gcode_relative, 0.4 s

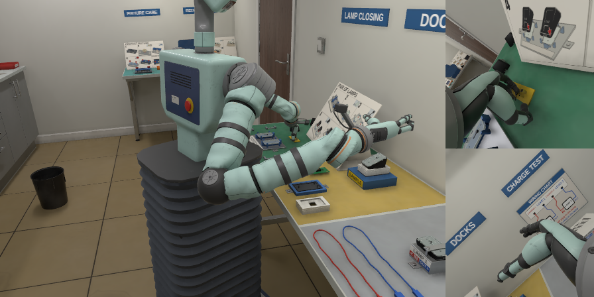R 230 -514 362, 86 51 5, 51 -86 5, 81, tips 13 -10 103, 18 89 104, 3 90 105. L 598 165 8, 0 -1 -100, -78 -63 1, 17, tips 14 -19 90, 14 -60 91, 5 -37 62. Base. Camera -589 -999 652, 51 77 -38, 83 -56 -4

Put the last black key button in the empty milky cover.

T2 G91 G1 X-0.1 Y7.1 Z10.9 A-2.7 B-4.1 C9.9 S8.0
T2 M100 (thumb) 0.0 -4.0 0.0
T2 M100 (index) 1.3 6.9 0.1
